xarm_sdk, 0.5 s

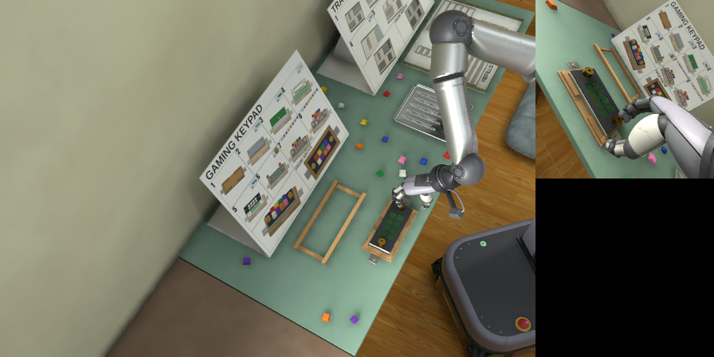R 436 -58 55, 0 0 -100, 85 -52 0, 40, tips 12 13 104, 20 66 106, 6 66 105, -8 34 55. Base. Camera 816 546 1312, -4 -53 -85, -97 24 -10
arm.set_servo_cartesian([435.8, -58.2, 55.5, -180.0, -0.2, 58.4])
arm.set_gripper_position(427)
arm.move_thumb(12.2, 13.1, 104.2)
arm.move_index(19.6, 66.2, 105.6)
arm.move_middle(5.5, 66.2, 105.4)
arm.move_ring(-8.1, 33.9, 55.4)
base.move(0.0, 0.0, 0.0)

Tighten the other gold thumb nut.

arm.set_servo_cartesian([433.1, -86.9, 53.0, -179.6, -0.2, 126.2])
arm.set_gripper_position(424)
arm.move_thumb(12.3, 13.2, 104.3)
arm.move_index(19.6, 65.6, 105.6)
arm.move_middle(5.5, 66.3, 105.2)
arm.move_ring(-8.1, 33.9, 55.5)
base.move(0.1, 0.1, 0.0)
